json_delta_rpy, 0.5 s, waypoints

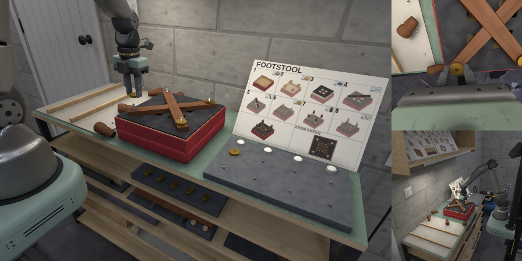R 439 36 178, 0 1 -100, 0 -100 -1, 33. Base. Camera -92 -505 457, 75 42 -51, 49 -87 2

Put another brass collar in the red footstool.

{"arm": {"position": {"x": -11.9, "y": -1.4, "z": -22.2}, "grip": 0.21}}
